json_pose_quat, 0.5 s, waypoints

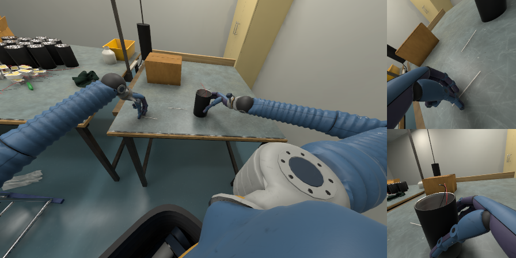R 471 -637 70, 64 52 -57, 70 -70 15, 92, tips 15 -15 141, 23 93 142, 6 90 142, -11 85 137. L 681 -335 15, -4 2 -100, -43 90 3, 22, tips 14 -23 144, 23 -60 142, 6 -60 142, -9 -32 71. Camera 120 -71 504, 41 -58 -70, -74 -66 12
{"right": {"position": [0.471, -0.637, 0.070], "rotation": [0.113, -0.804, -0.372, -0.450], "gripper": 0.092, "thumb": [0.015, -0.015, 0.141], "index": [0.023, 0.093, 0.142], "middle": [0.006, 0.090, 0.142], "ring": [-0.011, 0.085, 0.137]}, "left": {"position": [0.681, -0.335, 0.015], "rotation": [0.016, 0.222, -0.975, -0.014], "gripper": 0.022, "thumb": [0.014, -0.023, 0.144], "index": [0.023, -0.060, 0.142], "middle": [0.006, -0.060, 0.142], "ring": [-0.009, -0.032, 0.071]}}

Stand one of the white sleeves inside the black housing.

{"right": {"gripper": 0.077, "thumb": [0.015, -0.011, 0.142], "index": [0.023, 0.089, 0.142], "middle": [0.006, 0.089, 0.142], "ring": [-0.011, 0.085, 0.138]}, "left": {"position": [0.681, -0.335, 0.007], "gripper": 0.000, "thumb": [0.015, -0.029, 0.144], "index": [0.024, -0.053, 0.142], "middle": [0.006, -0.052, 0.142], "ring": [-0.008, -0.032, 0.071]}}
